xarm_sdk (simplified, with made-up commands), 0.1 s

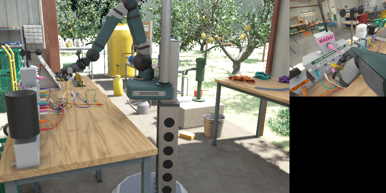R 512 166 196, 33 67 -67, 84 -53 -11, 0, tips 17 36 106, 19 57 107, 7 44 63. Base. Camera 65 1558 482, -1 -97 -25, -100 1 1
arm.set_servo_cartesian([511.8, 165.9, 196.1, -170.4, -47.3, 51.0])
arm.set_gripper_position(0)
arm.move_thumb(17.1, 36.4, 105.8)
arm.move_index(18.8, 56.6, 107.4)
arm.move_middle(6.5, 44.5, 63.1)
base.move(0.0, 0.0, 0.0)

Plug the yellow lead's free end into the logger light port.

arm.set_servo_cartesian([523.4, 154.5, 216.0, -160.0, -44.9, 37.4])
arm.set_gripper_position(4)
arm.move_thumb(22.3, 64.0, 84.1)
arm.move_index(25.4, 30.8, 86.3)
arm.move_middle(6.5, 44.5, 63.0)
